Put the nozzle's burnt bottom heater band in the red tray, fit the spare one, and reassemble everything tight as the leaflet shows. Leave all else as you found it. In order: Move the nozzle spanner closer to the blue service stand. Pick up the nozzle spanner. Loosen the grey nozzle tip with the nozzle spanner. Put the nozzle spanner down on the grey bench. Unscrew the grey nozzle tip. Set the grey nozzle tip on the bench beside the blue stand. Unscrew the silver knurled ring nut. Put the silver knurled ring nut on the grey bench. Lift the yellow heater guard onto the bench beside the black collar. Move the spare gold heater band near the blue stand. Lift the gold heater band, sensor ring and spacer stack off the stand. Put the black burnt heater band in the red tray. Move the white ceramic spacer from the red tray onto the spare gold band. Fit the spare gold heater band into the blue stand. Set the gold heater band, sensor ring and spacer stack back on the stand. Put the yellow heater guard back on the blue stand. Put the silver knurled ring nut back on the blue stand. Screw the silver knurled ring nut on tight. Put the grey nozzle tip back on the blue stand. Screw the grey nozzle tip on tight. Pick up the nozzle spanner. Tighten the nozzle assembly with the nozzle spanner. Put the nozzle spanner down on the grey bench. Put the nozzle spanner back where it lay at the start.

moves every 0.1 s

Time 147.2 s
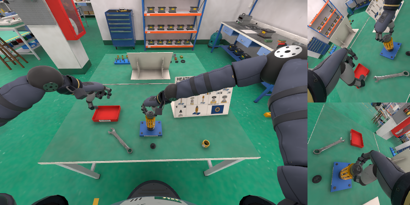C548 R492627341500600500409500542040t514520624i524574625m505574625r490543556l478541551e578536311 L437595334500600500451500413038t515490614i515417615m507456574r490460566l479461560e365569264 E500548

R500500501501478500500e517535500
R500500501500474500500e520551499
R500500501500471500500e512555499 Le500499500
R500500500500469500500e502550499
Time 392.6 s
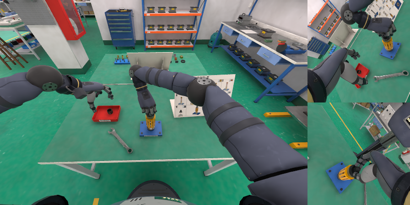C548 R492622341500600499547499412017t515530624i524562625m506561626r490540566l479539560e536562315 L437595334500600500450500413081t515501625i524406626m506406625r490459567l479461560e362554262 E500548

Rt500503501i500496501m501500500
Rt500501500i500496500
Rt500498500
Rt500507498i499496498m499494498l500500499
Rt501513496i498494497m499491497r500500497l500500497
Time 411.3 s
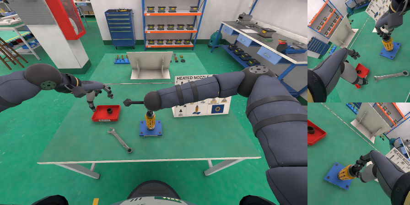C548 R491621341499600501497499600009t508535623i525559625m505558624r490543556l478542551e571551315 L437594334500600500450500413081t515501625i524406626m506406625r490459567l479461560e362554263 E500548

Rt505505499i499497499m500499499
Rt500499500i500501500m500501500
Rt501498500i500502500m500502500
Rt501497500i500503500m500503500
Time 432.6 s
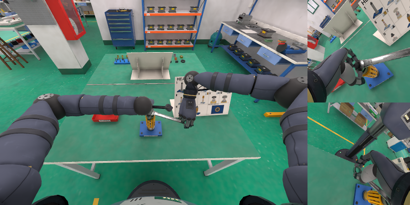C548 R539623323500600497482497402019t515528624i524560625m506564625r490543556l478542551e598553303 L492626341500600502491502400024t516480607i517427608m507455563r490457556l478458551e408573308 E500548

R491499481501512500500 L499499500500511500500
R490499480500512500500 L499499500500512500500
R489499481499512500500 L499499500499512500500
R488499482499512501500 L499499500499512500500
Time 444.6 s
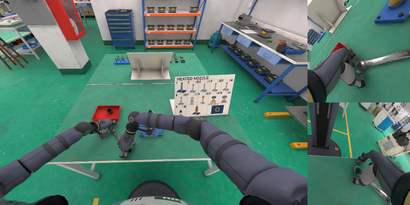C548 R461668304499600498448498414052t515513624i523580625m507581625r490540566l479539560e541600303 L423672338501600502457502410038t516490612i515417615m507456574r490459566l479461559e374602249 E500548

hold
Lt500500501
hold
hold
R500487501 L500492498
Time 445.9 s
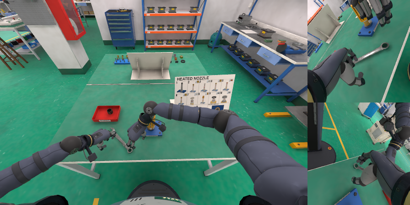C548 R477647309499600498422498437052t515513624i523580625m507581625r490540566l479539560e569591306 L432660310503600505441506419023t516480608i517427608m507456574r490459566l479461559e365589232 E500548

R530481509500518500500 L523499465501508499500t500497498i500503498m500500499
R530481509500519500500 L521499475501506499500t500501500i500502500m499500500
R529481509500519499500 L517499484500504499500t501500500
R529480510499518499500 L510500492t500501500i500501500m500500501
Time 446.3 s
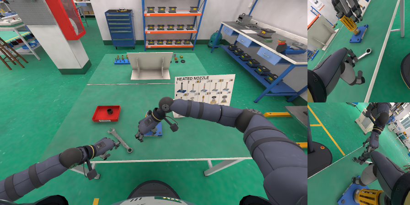C548 R489639313499600499408498461052t515513624i523580625m507581625r490540566l479539560e586586303 L440660299505600506434508425020t517478607i517430608m506456574r490459566l479461559e365588227 E500548

R529481510500518500500 L502501498500501500500t501494498i501506498m500500499r500500499l500499499
R529481510500519500500 Lt500498500i500501500m501500500r500500501l500499500
R529481509500519500500 L500500500t500496499i500503499m500500499r500500499
R530480509500518499500 Lt500501501i500497501m500500501r500500501l500500501
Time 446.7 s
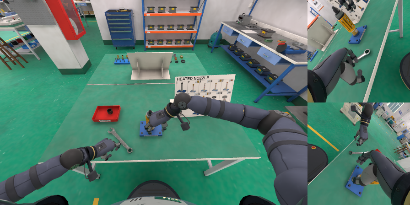C548 R502631317498600499401498488052t515513624i523580625m507581625r490540566l479539560e601581296 L441660298505600506434508426015t517474606i517433607m506456574r490460566l479460559e366589227 E500548

R530480509500518499500
R529481510500519500500 Lt500502501
R529481510499519500500e525483481
R529481509499518500500
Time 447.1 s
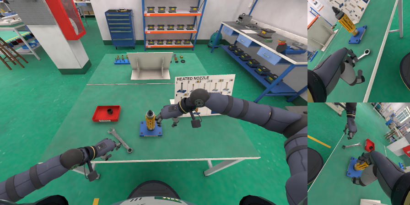C548 R515622322498600499401498516052t515513624i523580625m507581625r490540566l479539560e612575288 L441660298505600506434508426017t517475607i517430608m506456574r490460566l479461560e366589227 E500548

R529481509500518499500
R529481509500519499500
R529480509500519500500
R530480509500518500500
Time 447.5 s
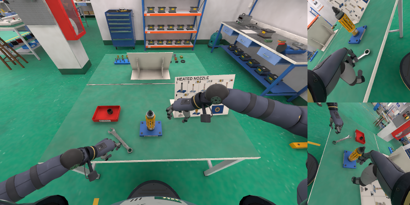C548 R527614325498600500409499542052t515513624i523580625m507581625r490540566l479539560e620569279 L441660298505600506434508426017t517475607i517430608m506456574r490460566l479461560e366589227 E500548

R530481509500518499500
R529481510500519499500
R529481510500519499500
R529480510500519500500
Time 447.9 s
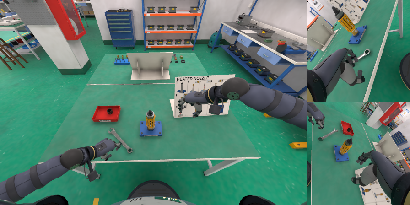C548 R540606330499600500425499566052t515513624i523580625m507581625r490540566l479539560e626564271 L441660298505600506434508426017t517475607i517430608m506456574r490460566l479461560e366589227 E500548

R529480509500518500500
R527482508500517499500
R524484507500515499500
R518488506500511500500
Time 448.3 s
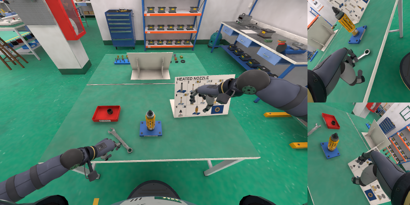C548 R551598333499600500444499583052t515513624i523580625m507581625r490540566l479539560e629560265 L441660298505600506434508426017t517475607i517430608m506456574r490460566l479461560e366589227 E500548

R512492505500508500500
R506496502
hold
R500500500
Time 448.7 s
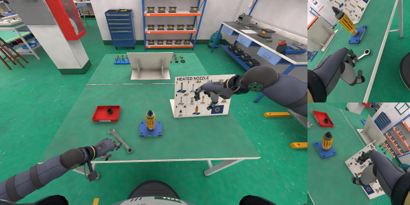C548 R555596334499600500450499586052t515513624i523580625m507581625r490540566l479539560e630559263 L441660298505600506434508426017t517475607i517430608m506456574r490460566l479461560e366589227 E500548

hold
B501500500
B510500500
B525500500
B539500499
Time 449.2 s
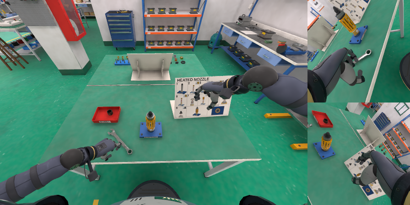C548 R555595335499600501449499586052t515513624i523580625m507581625r490540566l479539560e630560266 L441660299505600507434509426017t517475607i517430608m506456574r490460566l479461560e366589229 E500548

R500503507499501500500 B546500499
B546500499
R500500500 B537500499
B521500499
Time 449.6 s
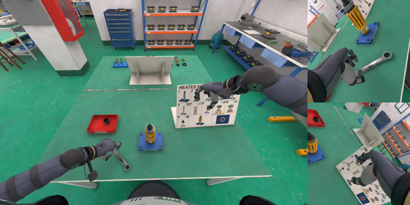C549 R555596334499600500450500587052t515513624i523580625m507581625r490540566l479539560e630559263 L441660297505600506434508426017t517475607i517430608m506456574r490460566l479461560e366589227 E500548

hold
hold
hold
hold
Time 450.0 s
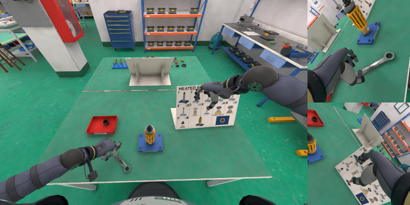C548 R555595335499600501450499587052t515513624i523580625m507581625r490540566l479539560e630560265 L441660299505600506434508426017t517475607i517430608m506456574r490460566l479461560e366589228 E500548

hold
hold
hold
hold
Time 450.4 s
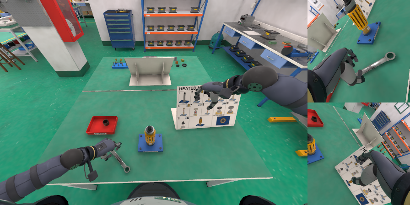C548 R555596334499600500450499587052t515513624i523580625m507581625r490540566l479539560e630559263 L441660298505600506434508426017t517475607i517430608m506456574r490460566l479461560e366589227 E500548

hold
hold
hold
hold
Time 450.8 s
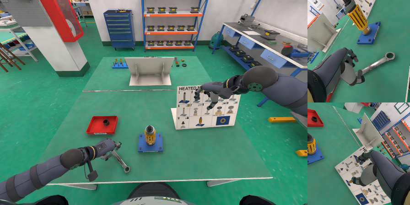C548 R555596334499600500450499587052t515513624i523580625m507581625r490540566l479539560e630559263 L441660298505600506434508426017t517475607i517430608m506456574r490460566l479461560e366589227 E500548

hold
L500511500
L500523500
L499524500
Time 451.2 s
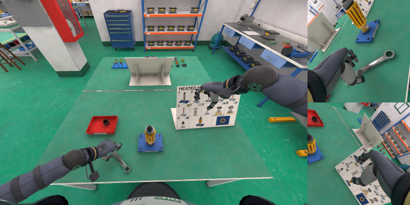C548 R555596334499600500450499587052t515513624i523580625m507581625r490540566l479539560e630559264 L441665298505600506434508426017t517475607i517430608m506456574r490460566l479461560e367592226 E500548

L499519500
L500515500
L500512500
L500510500
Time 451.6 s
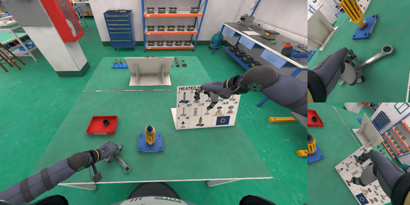C548 R555596334499600500450499587052t515513624i523580625m507581625r490540566l479539560e630559264 L441672298505600506434508426017t517475607i517430608m506456574r490460566l479461560e369596226 E500548

L500509500
L500506500
hold
hold
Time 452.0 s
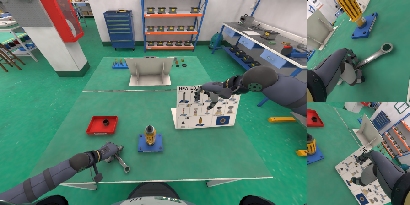C548 R555596334499600500450499587052t515513624i523580625m507581625r490540566l479539560e630559264 L441674299505600506434508426017t517475606i517430608m506456574r490460566l479461560e370597226 E500548

Lt501496501i500504500
Li500505500
Li500505500
Lt500498501i500505500
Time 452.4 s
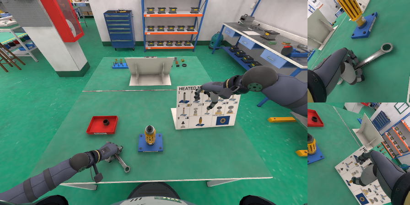C548 R555596334499600500450499587052t515513624i523580625m507581625r490540566l479539560e630559264 L441674299505600506434508426011t517472606i517435608m506456574r490460566l479461560e370597226 E500548

Li500505500
Lt500498501i500505500
Lt500497501i500500499
Lt501500500i500502499
Lt501497498i501505497m500500498r500500498l500500498
Lt501494497i502509496m500500497r500500497
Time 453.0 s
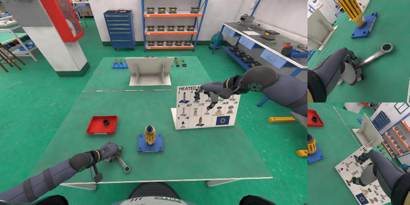C548 R555596334499600500450499587052t515513624i523580625m507581625r490540566l479539560e630559264 L441674299505600506434508426008t517470605i518439608m506456574r490460566l478461559e370597226 E500548

Lt501492498i502509496m500500497l501500497
Lt501492498i502510496m500500497r500500497
Lm500500497r500500497l501499498
Li501509496m500500497l501500498
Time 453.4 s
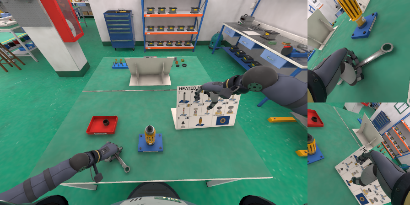C548 R555596334499600500450499587052t515513624i523580625m507581625r490540566l479539560e630559264 L441674299505600506434508426006t518468606i519440607m506456570r490460562l479460556e370597226 E500548

Lt500493497m500500497r500500497l500500498
L500499499
L500496499m500500497r500500497l500500498
L500493500
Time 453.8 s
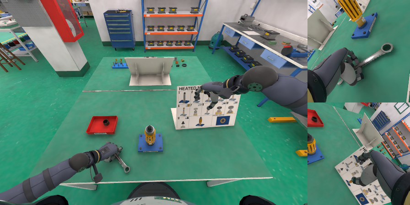C548 R555596334499600500450499587052t515513624i523580625m507581625r490540566l479539560e630559264 L441673298505600506434508426005t518468606i518439608m506456566r491460559l479460554e370596226 E500548

L500490500t501494497m500500497r499499498l500499498
L500488500t500497498i501506497m500499498
L500488500t500499499i501505498m500500501r499498500l500499500
L501488500t500499498m500500503r500499502l500500502
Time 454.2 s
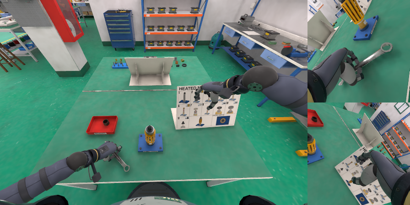C548 R555596334499600500450499587052t515513624i523580625m507581625r490540566l479539560e630559264 L441669298505600506434508426006t518468607i518439608m506456564r490459557l479459552e368594226 E500548

L500490500
L500494500m500500503r500501502
hold
hold
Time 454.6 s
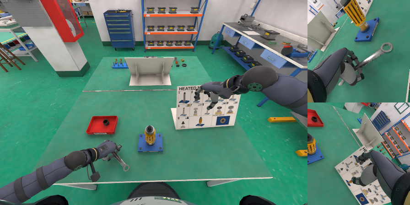C548 R555596334499600500450499587052t515513624i523580625m507581625r490540566l479539560e630559264 L441666298505600506434508426006t518469606i518439608m506456568r490459560l478459554e367592226 E500548

Lt499498498r500500501l501501501
hold
L500500501
hold
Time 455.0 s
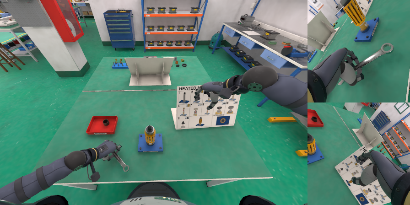C548 R555596334499600500450499587052t515513624i523580625m507581625r490540566l479539560e630559264 L441666298505600506434508426006t518469606i518439608m506456568r490459561l479460555e368593226 E500548

hold
L501499500
hold
hold
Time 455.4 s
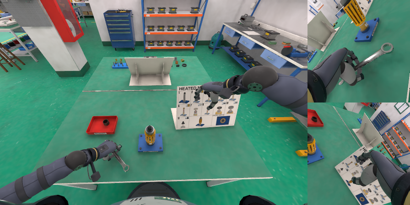C548 R555596334499600500450499587052t515513624i523580625m507581625r490540566l479539560e630559264 L441666299505600506434508426006t518469606i518439608m506456568r490459561l479460555e368593226 E500548

hold
hold
hold
L500486500500498500500
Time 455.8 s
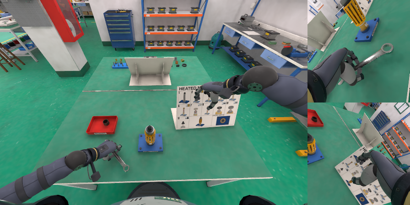C548 R555596334499600500450499587052t515513624i523580625m507581625r490540566l479539560e630559264 L441666299505600506434508426006t518469606i518439608m506456568r490459561l479460555e368593226 E500548

L499473500500497500500
L499468503500496500500
L498471507500495500500
L497476512500493500500
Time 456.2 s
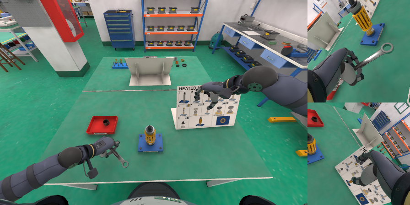C548 R555596334499600500450499587052t515513624i523580625m507581625r490540566l479539560e630559264 L441654300505600507438508422006t518469606i518439608m506456568r490459561l479460555e365588227 E500548

L495482518500492500500
L493488524500490500500
L491493529500488500500
L491497531500487500500
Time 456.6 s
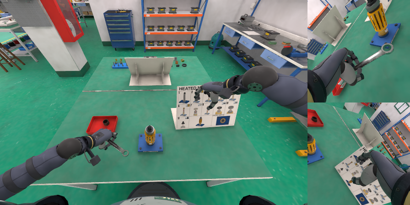C548 R555596334499600500450499587052t515513624i523580625m507581625r490540566l479539560e630559264 L438649310504600507450508414006t518469606i518439608m506456568r490459561l479460555e367592229 E500548

L491499533500487501500
L491499534500487500500
L491499535500487500500
L490499534500487500500
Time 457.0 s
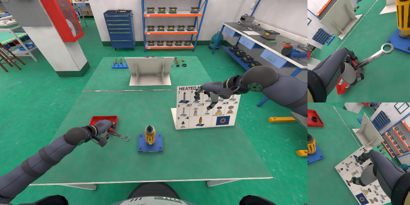C548 R555596334499600500450499587052t515513624i523580625m507581625r490540566l479539560e630559264 L434649322503600507466508406006t518469606i518439608m506456568r490459561l479460555e374603235 E500548

L490499534501487501500
L490499534501487501500
L491499533500487500500
L490499534500487500500
